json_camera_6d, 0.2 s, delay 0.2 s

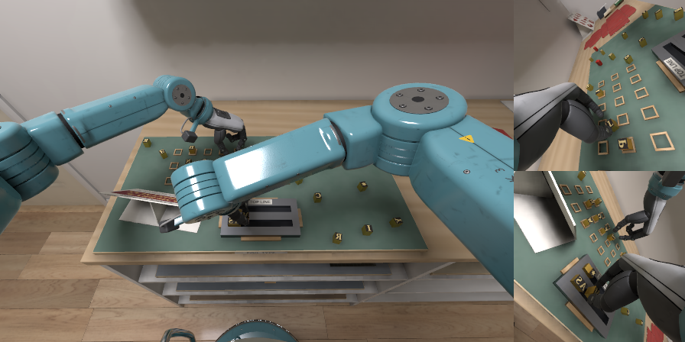R -27 99 500, 31 70 64, -1 -67 74, 4, tips 15 33 124, 15 61 126, 7 45 64. L -69 -63 628, 0 62 78, -91 32 -26, 11, tips 15 -28 125, 15 -65 125, 6 -44 74. Base. Head 0 52. Camera 520, 0 -62 -78
{"right": {"position": [-0.027, 0.099, 0.500], "rotation": [-0.949, 0.241, 0.203, -0.011, -0.668, 0.744], "gripper": 0.004, "thumb": [0.015, 0.033, 0.124], "index": [0.015, 0.061, 0.126], "middle": [0.007, 0.045, 0.064]}, "left": {"position": [-0.069, -0.063, 0.628], "rotation": [0.415, 0.714, -0.564, -0.910, 0.325, -0.259], "gripper": 0.011, "thumb": [0.015, -0.028, 0.125], "index": [0.015, -0.065, 0.125], "middle": [0.006, -0.044, 0.074]}, "base": [0.000, 0.000, 0.000], "head": [-0.002, 0.900]}

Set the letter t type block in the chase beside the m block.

{"right": {"position": [-0.030, 0.106, 0.512], "rotation": [-0.949, 0.239, 0.206, -0.014, -0.684, 0.729], "gripper": 0.000, "thumb": [0.016, 0.040, 0.123], "index": [0.016, 0.053, 0.123], "middle": [0.007, 0.044, 0.065]}, "left": {"position": [-0.069, -0.063, 0.628], "rotation": [0.415, 0.714, -0.564, -0.910, 0.325, -0.259], "gripper": 0.011, "thumb": [0.015, -0.028, 0.124], "index": [0.015, -0.066, 0.125], "middle": [0.006, -0.043, 0.074]}, "base": [0.000, 0.000, 0.000], "head": [-0.005, 0.900]}
